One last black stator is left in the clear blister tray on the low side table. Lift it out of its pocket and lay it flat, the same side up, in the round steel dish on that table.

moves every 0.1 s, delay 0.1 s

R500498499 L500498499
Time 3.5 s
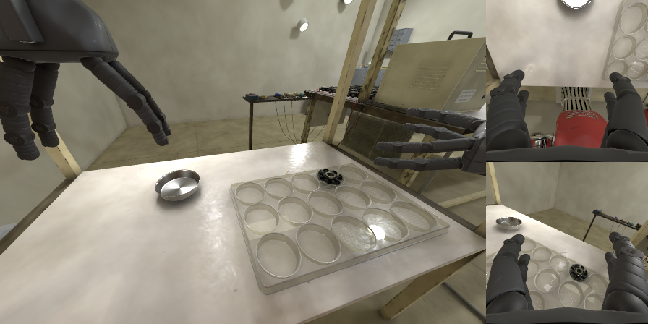C532 R583533326442516580575472560126t518426647i518574647m482574647r482426647e629599249 L454523298500600500596500527126t518574647i518426647m482426647r482574647e395490247

R500496499 L500496499
R501490498501500500500e502492496 L501490498e499503506
R501483497e502485493 L501483497501500500500e499502509
R501478497e503478493 L501477497e501496507
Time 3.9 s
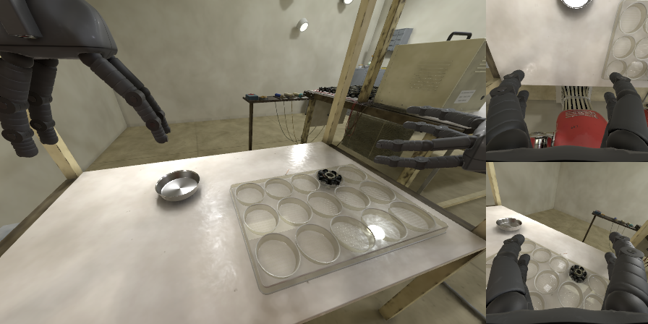C532 R583532326442515580575472560126t518426647i518574647m482574647r482426647e630599249 L454522299500600500596500526126t518574647i518426647m482426647r482574647e395492249

R500473498e505474496 L501473497e504492506
R500472499e505472497 L500472499e505489505
R500474499e503475496 L500474499e505487502
R500475499e502476495 L500475499501500501500e505485501
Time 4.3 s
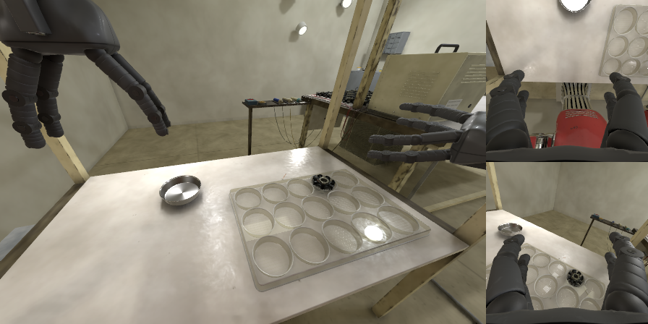C532 R582532330442515580575472560126t518426647i518574647m482574647r482426647e631598253 L453521303500600501596500527126t518574647i518426647m482426647r482574647e395499256

R501476499e502477495 L500477499e504484499
R500476499e502477495 L500477499500500500500e504484499
R500477500e501477495 L500478500e504482498
R500477500e501478495 L500477500e504480496
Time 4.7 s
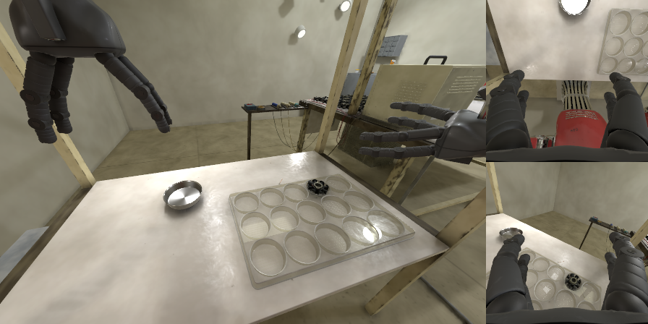C532 R581532335442515580575472560126t518426647i518574647m482574647r482426647e630598256 L451522308500600501596500527126t518574647i518426647m482426647r482574647e396502261

R500477499e501477496 L501477500e505479496
R500477500e502477496 L501477500e505479496
R500478500e502478495 L500479500500500500500e504479495
R500481500e500480495 L499481500e503480495
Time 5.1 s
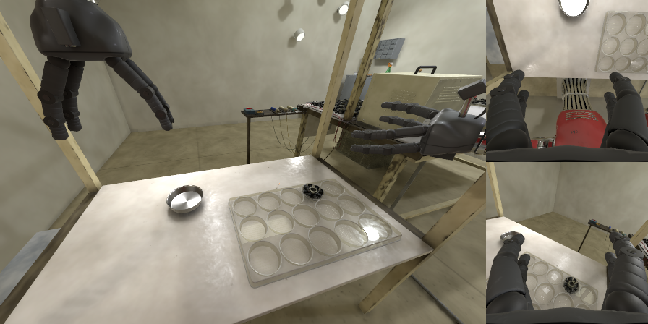C532 R579533340442515580575472560126t518426647i518574647m482574647r482426647e630598259 L450523313500600501596500527126t518574647i518426647m482426647r482574647e397503264

R500486500e498484493 L499486501e501483496
R500492501499500500500e498490494 L500492501499500500500e501490498
R500498500e500496497 L500498500
hold
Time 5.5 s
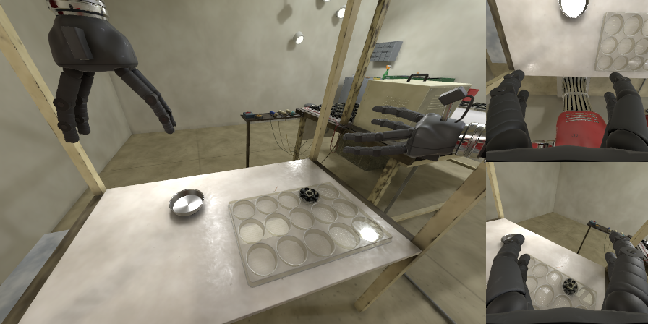C532 R578536344442516580575472560126t518426647i518574647m482574647r482426647e628598260 L449526317500600500596500527126t518574647i518426647m482426647r482574647e397504266

hold
hold
hold
R501507505499500500500t500503500i500497500m500497500r500503500
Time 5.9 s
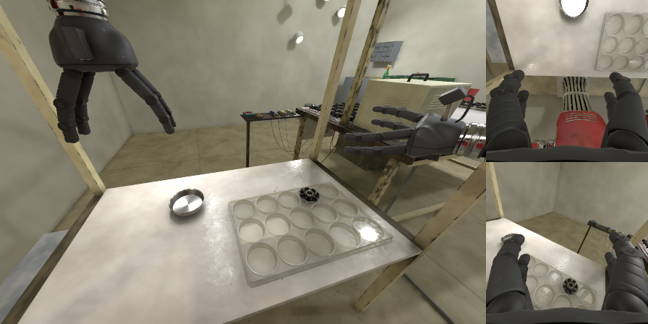C532 R578536344442516580575472560126t518426647i518574647m482574647r482426647e629598260 L449526317500600500596500527126t518574647i518426647m482426647r482574647e397504266

R502518511498500500500t500506500i500494500m500494500r500506500
R503527516496500501500t500509500i500491500m500491500r500509500
R503533519495500501500t500510500i500490500m500490500r500510500
R503538522494499500500t500509500i500489500m500489500r500511500
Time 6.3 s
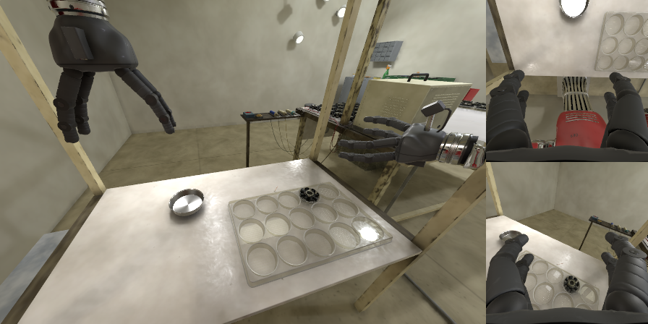C532 R579545349442519579575475561116t518434647i518566647m482566647r482434647e627600258 L449526317500600500596500527126t518574647i518426647m482426647r482574647e397504266

R504540524494499500500t500507500i500491500m500491500r500509500
R505542525494500500500t500506500i500496500m500496500r500504500
R505542526494500501500t500502500i500500499m500500499r500500499
R504542525494500501500t500503501i500487501m500487501r500513501
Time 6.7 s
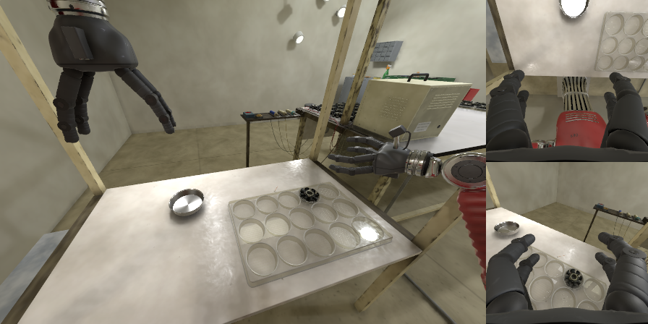C532 R581564360441526577575481564097t518444647i518557647m482557647r482443647e624604256 L449526317500600500596500527126t518574647i518426647m482426647r482574647e397504266

R504542525494500500500t500496500i500499500m500499500r500501500
R504542525494500500500t500500499i500500499m500500499r500500499
R504542525494500501500t500501499i500504499m500504499r500496499
R504543524493500501500
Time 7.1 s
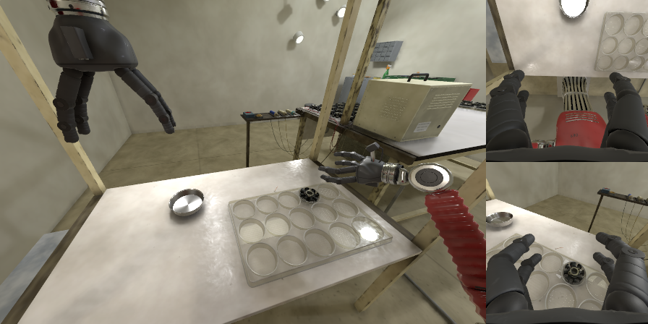C532 R582583371440532573574488566095t518443647i518554647m482554647r482446647e621606258 L449526317500600500596500527126t518574647i518426647m482426647r482574647e397504266

R504542523494500500500i500501500m500501500r500499500
R503542522494500500500
R503543521494500500500
R503539518494500500500
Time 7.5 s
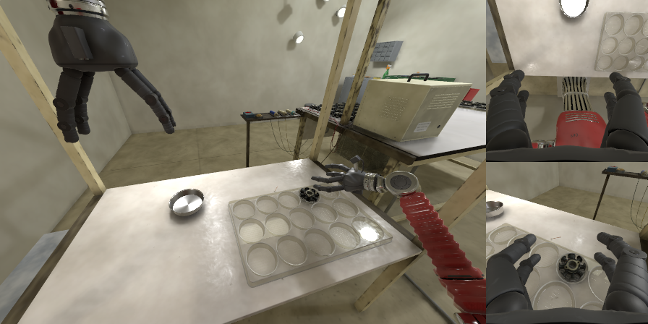C532 R583602381439539570574495567094t518445647i518555647m482555647r482445647e618608263 L449526317500600500596500527126t518574647i518426647m482426647r482574647e397504266

R503534515495500500500
R502526511497500500500
R501518507498500500500
R501507503
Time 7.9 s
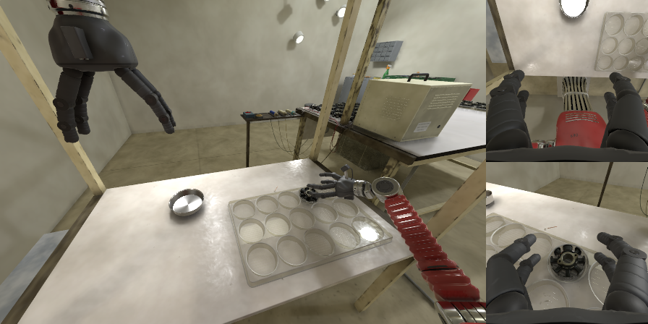C532 R584617387439543567574499568094t518445647i518555647m482555647r482445647e614609268 L449526317500600500596500527126t518574647i518426647m482426647r482574647e397504266

hold
hold
hold
hold
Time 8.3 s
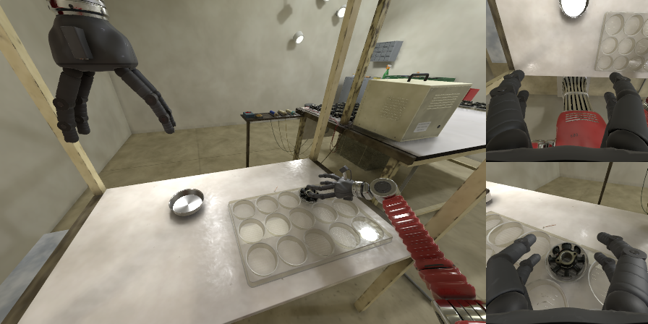C532 R584618388439543567574500568094t518445647i518555647m482555647r482445647e614609269 L449526317500600500596500527126t518574647i518426647m482426647r482574647e397504266

R501497499
R501497498
hold
R500498499
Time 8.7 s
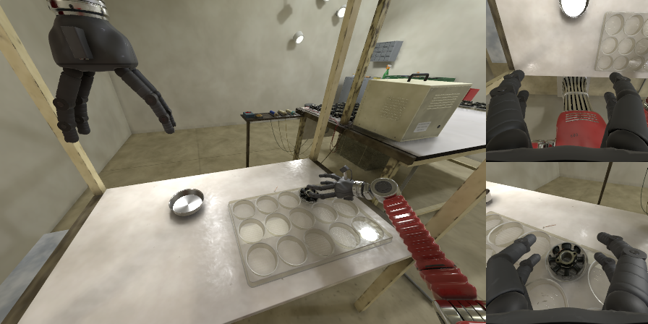C532 R585618388439543567574500568094t518445647i518555647m482555647r482445647e614609268 L449526317500600500596500527126t518574647i518426647m482426647r482574647e397504266

hold
hold
R497501503
R494505506
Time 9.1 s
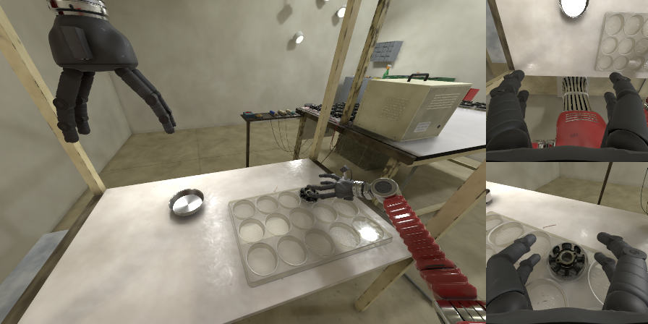C532 R585618388439543567574499568094t518445647i518555647m482555647r482445647e614609268 L449526317500600500596500527126t518574647i518426647m482426647r482574647e397504266

R492509507
R492511507
R493512506
R496511503
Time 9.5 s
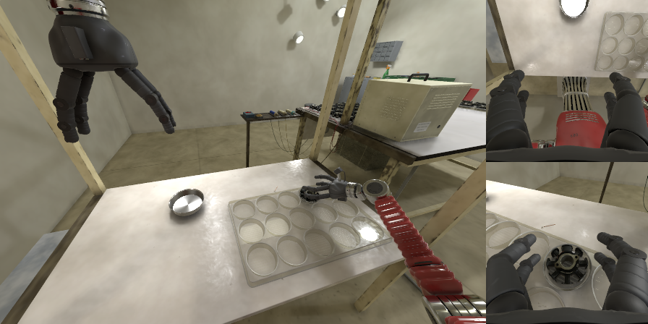C532 R581623391439543566574500568094t518445647i518555647m482555647r482445647e611610271 L449526317500600500596500527126t518574647i518426647m482426647r482574647e397504266

R498509501
R500507500
R500504500
R500502500
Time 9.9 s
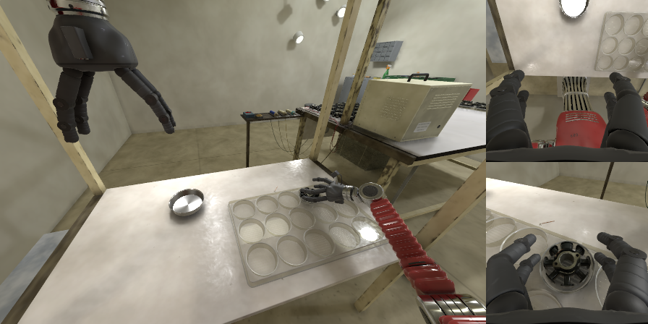C532 R581627392439543567574500568094t518445647i518555647m482555647r482445647e609611272 L449526317500600500596500527126t518574647i518426647m482426647r482574647e397504266

R500501499
R500501499
hold
hold
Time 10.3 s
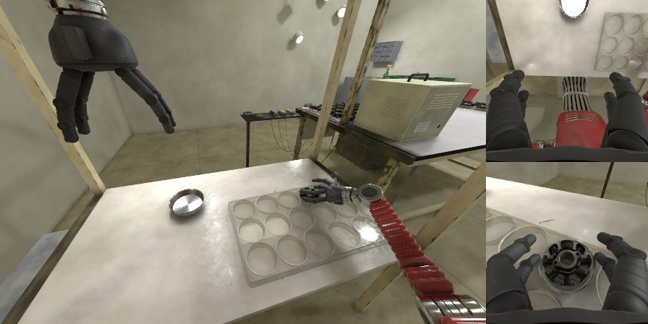C532 R580628392439543567574500568094t518445647i518555647m482555647r482445647e608611271 L449526317500600500596500527126t518574647i518426647m482426647r482574647e397504266

hold
hold
R501500499
R501502499
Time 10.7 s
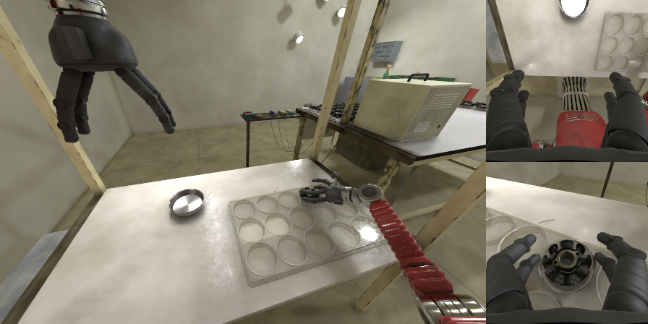C532 R580628392439543567574500568094t518445647i518555647m482555647r482445647e608611271 L449526317500600500596500527126t518574647i518426647m482426647r482574647e397504266

R500503499
hold
R500498500
hold
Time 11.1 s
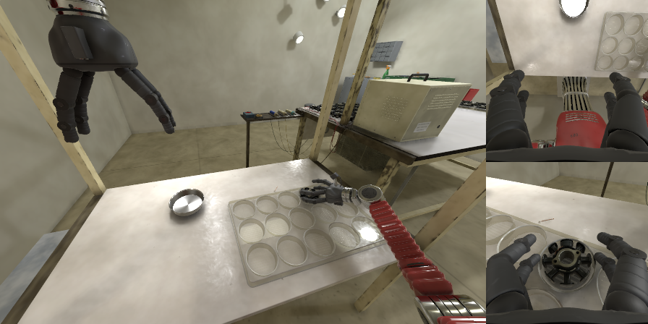C532 R581629392439543567574500568094t518445647i518555647m482555647r482445646e608611272 L449526317500600500596500527126t518574647i518426647m482426647r482574647e397504266

hold
R500498499
hold
hold
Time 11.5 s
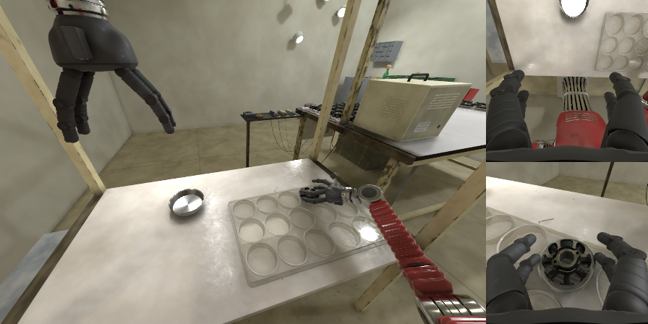C532 R580629392439543567574500568094t518445647i518555647m482555647r482445646e608611272 L449526317500600500596500527126t518574647i518426647m482426647r482574647e397504266

R500499499t500504500i500496500m500496500r500504500
R500500499t500508500i500493500m500493500r500507500
Rt500510500i500490500m500490500r500511500
Rt500509500i500489500m500489500r500513500
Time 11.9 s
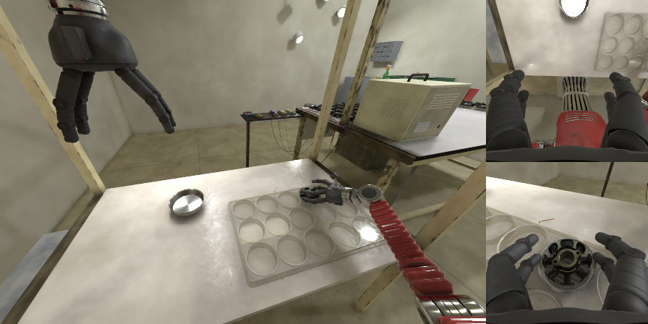C532 R580629392439543567574500568084t518450647i518550646m482550646r482448646e608611271 L449526317500600500596500527126t518574647i518426647m482426647r482574647e397504266

R500500500t500507500i500495500m500499500r500505500
Rt500505500i500495500m500501500r500500501
Rt500493500i500498500m500497500r500503500
Rt500496500i500493499m500490500r500509500
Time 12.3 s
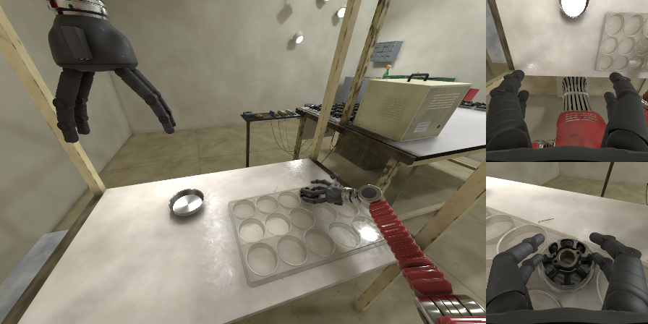C532 R580629392439543567574500568068t518458647i518543646m482549646r482450646e608611272 L449526317500600500596500527126t518574647i518426647m482426647r482574647e397504266

Rt500501500i500488499m500485500r500515500
Rt500506500i500488499m500484500r500516500
hold
Rt500502500
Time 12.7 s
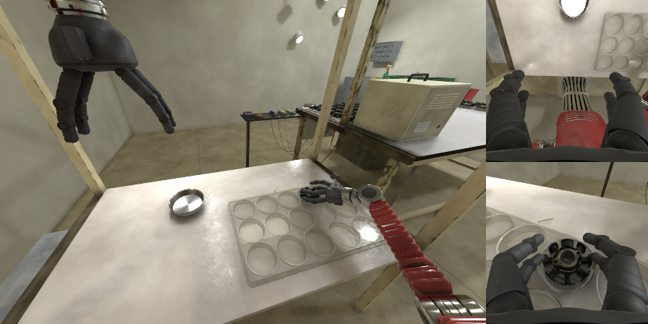C532 R581629392439543567574499568057t518458647i518531646m482549646r482452647e608611272 L449526317500600500596500527126t518574647i518426647m482426647r482574647e397504266

R500499499i500499500
R500497499
R500495499
R500490500
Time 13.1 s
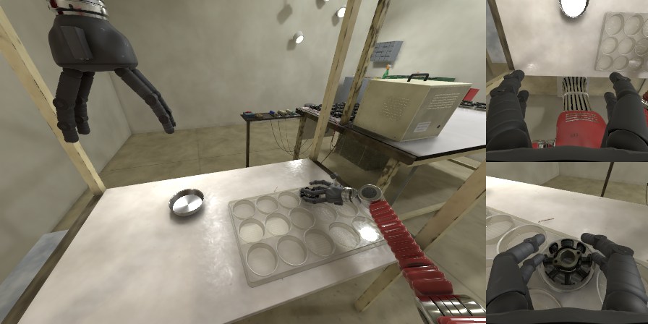C532 R580629392439543567574499568054t518459647i518529645m482549647r482452647e608611271 L449526317500600500596500527126t518574647i518426647m482426647r482574647e397504266

R500485500
R500480499
R499479499
R498482499
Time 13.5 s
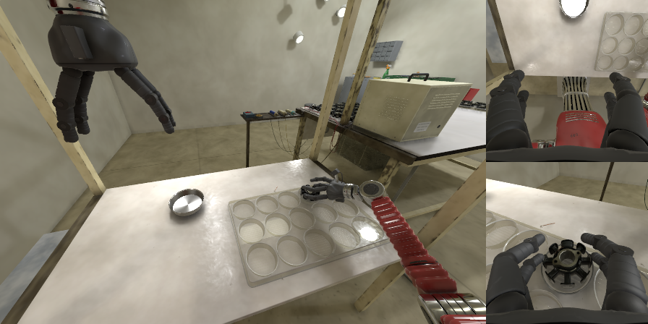C532 R580623392439543567574500568054t518459647i518529645m482548647r482452647e609610272 L449526317500600500596500527126t518574647i518426647m482426647r482574647e397504266

R497485499
R498491499
hold
hold
